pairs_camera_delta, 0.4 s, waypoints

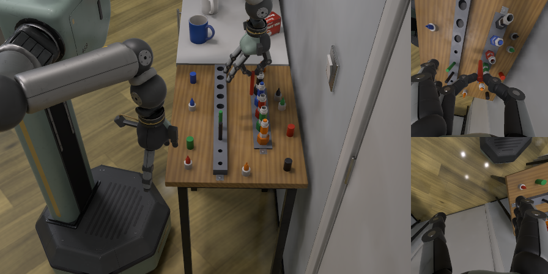R -119 62 1176, 1 69 73, 25 -70 66, 126, tips 0 -75 145, 23 74 147, 0 74 147, -23 74 147. L 148 -206 1499, 0 69 73, 98 -13 13, 7, tips 0 15 144, 23 -80 144, 0 -10 145, -23 -82 144. Base. Camera 1156, -1 -69 -73

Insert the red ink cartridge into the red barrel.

R: position x=+0 y=+0 z=+0 rotation rx=+0.0 ry=+0.0 rz=+0.0 | L: position x=+40 y=-6 z=+2 rotation rx=+0.3 ry=+0.9 rz=+0.2 grip=-7 thumb thumb_x=+0 thumb_y=-10 thumb_z=-4 index index_x=+0 index_y=+1 index_z=+0 middle middle_x=+0 middle_y=+16 middle_z=-7 ring ring_x=+0 ring_y=+1 ring_z=+0 | base forward=+0 left=+0 turn_left=+0.0
